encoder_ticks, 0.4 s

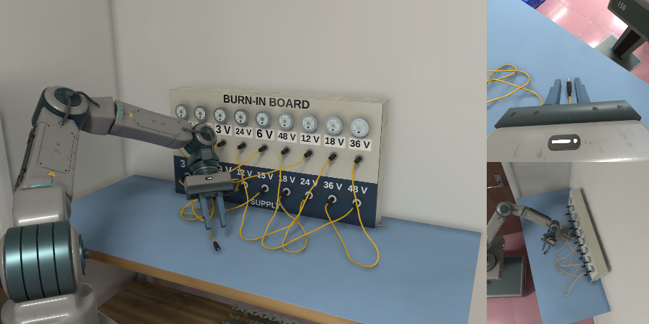R joints -59 62 -66 90 20 81 114, 515 72 65, -34 -55 -76, -84 54 -1, 26. Torso joints 429. Base. Camera -253 -696 545, 72 63 -29, 66 -75 -2
1380,2751,1301,3076,2274,2975,3342,26,429,0,0,2048

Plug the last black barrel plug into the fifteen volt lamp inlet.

1394,2788,1331,3082,2302,2943,3360,26,429,0,0,2048
